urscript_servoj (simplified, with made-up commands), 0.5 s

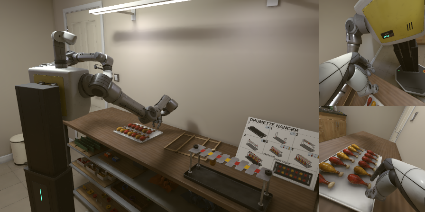R joints 40 31 -5 61 72 -98 -56, 660 -333 61, -27 10 -96, 35 94 0, 16, tips 15 28 135, 16 73 136, 7 47 80, -11 44 71. L joints 97 40 -66 122 132 -64 -44, 374 -67 388, 0 0 -100, 79 61 0, 35, tips 14 -25 134, 25 -77 136, 7 -76 135, -11 -44 71. Torso joints 875. Base. Camera -832 -964 691, 89 36 -27, 38 -92 2
right: servoj([0.7010, 0.5379, -0.0882, 1.0623, 1.2574, -1.7075, -0.9782])
right: rq_move(215)
right: set_thumb([0.015, 0.028, 0.135])
right: set_index([0.016, 0.073, 0.136])
right: set_middle([0.007, 0.047, 0.080])
right: set_ring([-0.011, 0.044, 0.071])
left: servoj([1.7008, 0.6965, -1.1454, 2.1240, 2.2973, -1.1200, -0.7746])
left: rq_move(169)
left: set_thumb([0.014, -0.025, 0.134])
left: set_index([0.025, -0.077, 0.136])
left: set_middle([0.007, -0.076, 0.135])
left: set_ring([-0.011, -0.044, 0.071])
set_torso([0.875])
set_base([0.000, 0.000, 0.0000])

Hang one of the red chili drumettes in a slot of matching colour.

right: servoj([0.7633, 0.5078, -0.1284, 0.9315, 1.2556, -1.7025, -1.0502])
right: set_thumb([0.015, 0.027, 0.135])
right: set_index([0.016, 0.074, 0.136])
right: set_middle([0.006, 0.047, 0.080])
left: set_ring([-0.011, -0.043, 0.070])
set_base([0.000, 0.000, 0.0004])
